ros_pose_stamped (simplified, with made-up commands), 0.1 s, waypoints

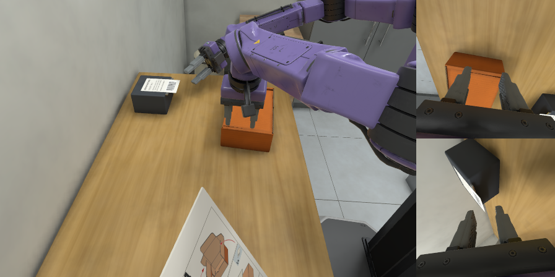R 696 -251 91, 61 70 -38, -48 -5 -88, 35. L 518 6 133, -1 -19 -98, 100 -2 0, 50. Base. Camera 514 539 566, 12 -72 -69, -99 -16 0
right_pose: {position: {x: 0.6959, y: -0.2512, z: 0.0910}, orientation: {x: -0.718, y: 0.417, z: -0.107, w: 0.547}}
right_gripper: {position: 0.0351}
left_pose: {position: {x: 0.5184, y: 0.0058, z: 0.1325}, orientation: {x: 0.711, y: 0.697, z: -0.068, w: 0.066}}
left_gripper: {position: 0.0497}
base: {forward: 0.0000, left: 0.0000, turn_left: 0.000}

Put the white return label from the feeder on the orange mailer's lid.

right_pose: {position: {x: 0.7039, y: -0.2526, z: 0.0873}, orientation: {x: -0.705, y: 0.405, z: -0.129, w: 0.567}}
left_pose: {position: {x: 0.5233, y: 0.0133, z: 0.1351}, orientation: {x: 0.710, y: 0.696, z: -0.074, w: 0.071}}
